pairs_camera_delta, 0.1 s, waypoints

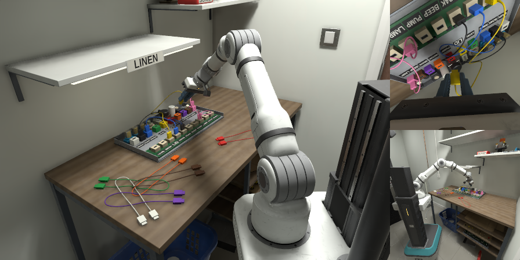R -55 -149 1345, -58 55 60, -73 -3 -68, 21. Base. Camera 651, -4 -88 -47

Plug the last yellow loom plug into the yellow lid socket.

position x=-22 y=+4 z=+19 rotation rx=+11.3 ry=-1.1 rz=-7.0 grip=-21 | base forward=+0 left=+0 turn_left=+0.0
